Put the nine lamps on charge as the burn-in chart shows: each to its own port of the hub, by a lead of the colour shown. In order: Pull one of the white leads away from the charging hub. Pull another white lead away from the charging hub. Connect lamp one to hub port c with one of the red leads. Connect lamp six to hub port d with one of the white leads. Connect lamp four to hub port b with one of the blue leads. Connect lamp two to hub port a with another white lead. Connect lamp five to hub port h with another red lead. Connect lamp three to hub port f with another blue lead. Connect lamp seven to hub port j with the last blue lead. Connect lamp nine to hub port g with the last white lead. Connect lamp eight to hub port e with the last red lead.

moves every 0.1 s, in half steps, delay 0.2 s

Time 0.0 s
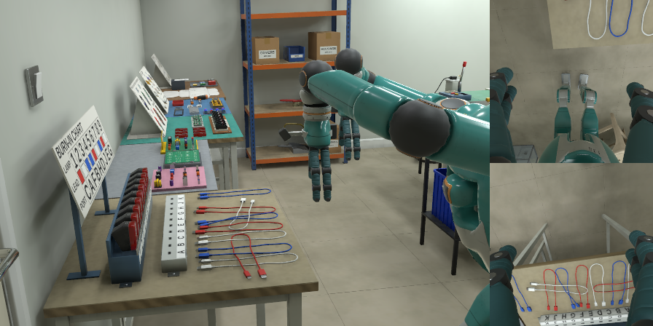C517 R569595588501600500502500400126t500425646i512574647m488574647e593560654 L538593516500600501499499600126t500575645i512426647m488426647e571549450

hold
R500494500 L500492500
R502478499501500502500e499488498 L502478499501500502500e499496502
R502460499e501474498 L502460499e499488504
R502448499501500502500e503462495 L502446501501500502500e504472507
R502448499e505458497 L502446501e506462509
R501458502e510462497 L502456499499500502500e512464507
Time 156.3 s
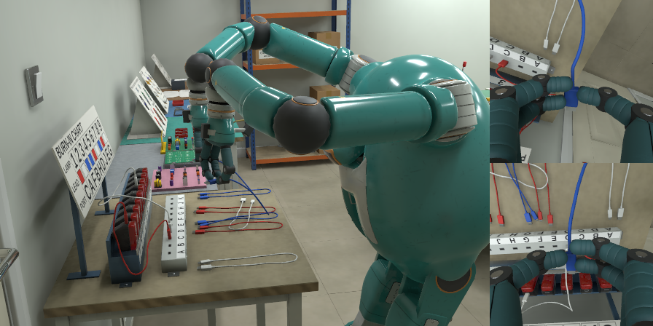C517 R473590559498600499513500401004t500487629i512507630m488511630e509516623 L482589514489599495545500411007t500514630i512493630m488487631e524547452

R499490504 L496492501
L500500500500500500500
L500500500
hold
hold
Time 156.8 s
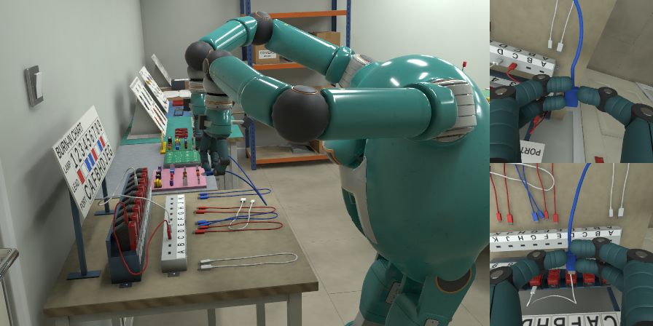C517 R473585561499600500513500401004t500487629i512507630m488511630e511513625 L482585515489599495538500408007t500514630i512493630m488487631e523542454

hold
hold
hold
hold
hold
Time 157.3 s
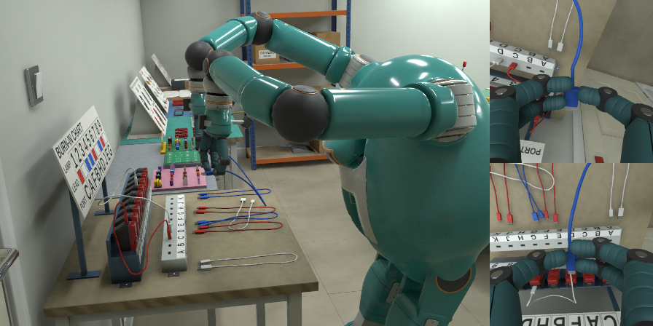C517 R473585561499600500513500401004t500487629i512507630m488511630e511513625 L481585515489599495538500408007t500514630i512493630m488487631e523542454

hold
hold
hold
hold
R500502500501474508500 L498502500495528505500
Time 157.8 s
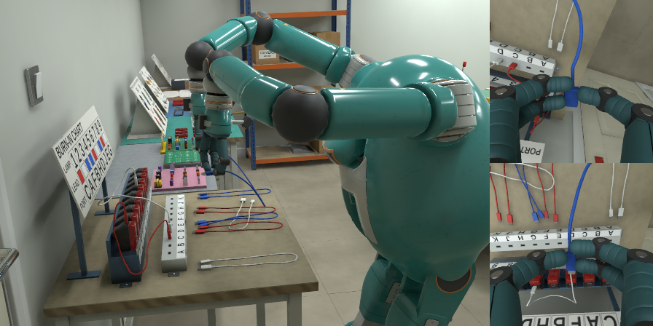C517 R473585561499600500513500401004t500487629i512507630m488511630e511513625 L481585515489599495539500408007t500514630i512493630m488487631e523542454

R500502502502448514500 L496502499489556511500
R499502506503434521500 L496502501484572514500
R497504508507426525500e511496526 L494502501480580516500
R497506506512420530500e511492522 L492506501472586516500
R496506503516416532500 L492506501466592516500
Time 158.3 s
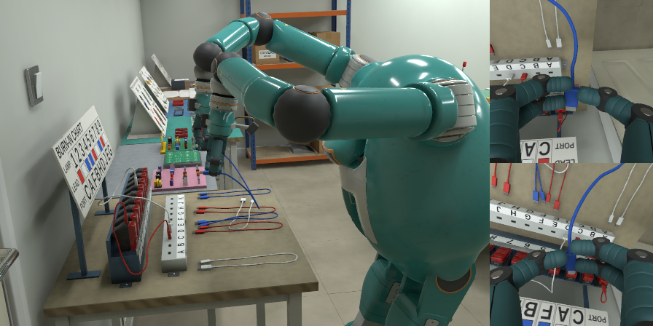C517 R473586562487599498551505414004t500487629i512507630m488511630e511513629 L480586516478597493496492400007t500514630i512493630m488487631e524542453

R495506505524412535500 L492508501459592517500
R493506507529412538500e512494520 L490506501455590518500e507480495
R493508507535416541500e510492513 L490508501452588516500
R493508505539420541500e507494509 L490508499448582515500
R491512505543428542500e501498504 L488512498445574517500
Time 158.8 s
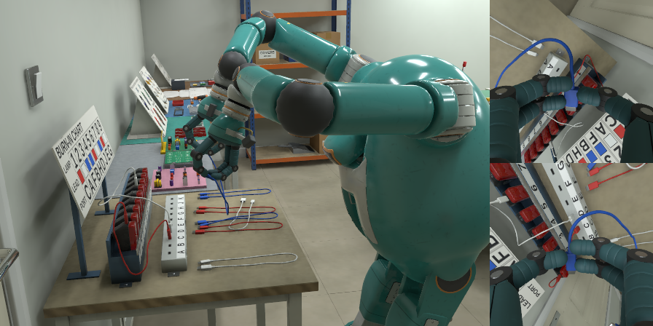C517 R470588564458590495589541481004t500487629i512507630m488511630e514512635 L477587516453588488429455446007t500514630i512493630m488487631e525539451

R487510506545434544500e500500498 L486510498445566517500
R479510505548440547500 L488510498445558517500
R471512506554444551500 L488514498443554519500
R459516505559450558500 L484520498439550520500
R447514501564454565500 L480518497437546522500
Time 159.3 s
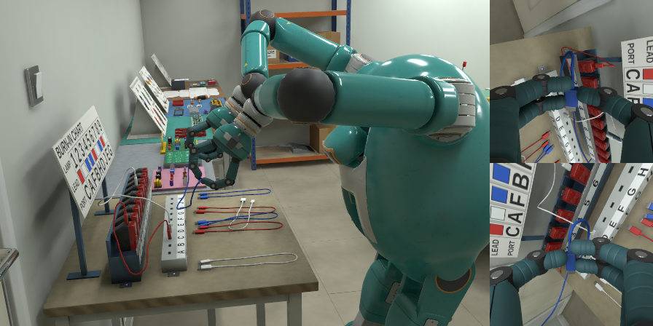C517 R465590565428568492553563556004t500487629i512507630m488511630e515512635 L473590515431570483428435526007t500514630i512493630m488487631e525534452

R437514500568462567500 L480520497435540522500
R432514499568472565500e464552439 L480522497432536523500
R428514497561480560500e465574459 L478522497434530524500
R430516499552488553500e470588482 L478520497439522522500
R437518500539496539500e479578489 L482520498443516521500
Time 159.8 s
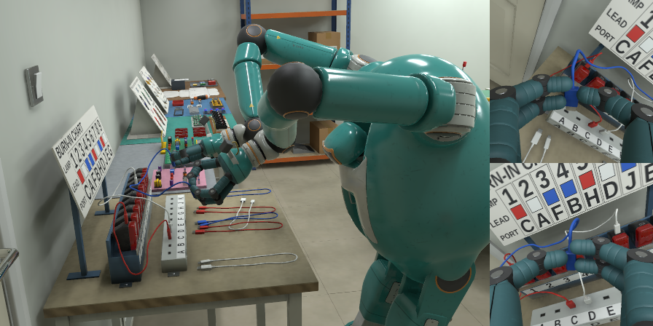C517 R449593565403523489495526596004t500488629i512507630m488511630e506521622 L467595514411540479462460584007t500514630i512493631m488487631e522533461

R444518497525500525500e486554482 L484516500449512518500
R448524495510500513500e492544485 L486514498462508515500
R454534496e494552501 L490514497472504511500
R458536497500500500500e496548501 L494506499485502506500
R464540497 L498502500496500501500
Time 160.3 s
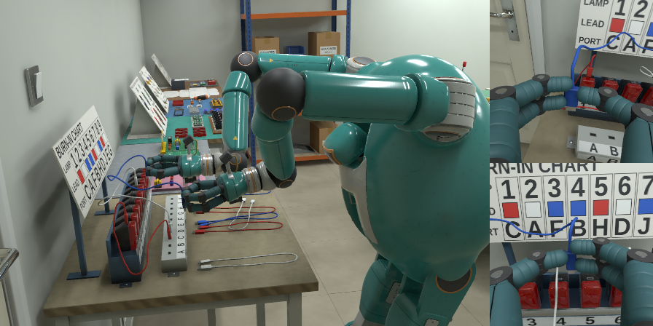C517 R434598564401500488488498599004t500488629i512507630m488511631e501539617 L463599514404516478477496597007t500514630i512493631m488487631e517537474

R475526493
R487514490
R494504483
R497500475
R499498474
